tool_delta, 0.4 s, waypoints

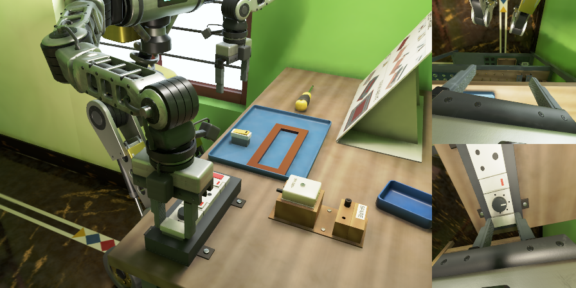R -56 419 454, 0 100 -1, 90 -1 -43, 44. L 57 413 1043, 0 100 0, 61 0 79, 110. Camera 470, 1 51 86, 100 -2 0

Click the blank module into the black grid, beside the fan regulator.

R500500522501500500490 L499499500500500500500
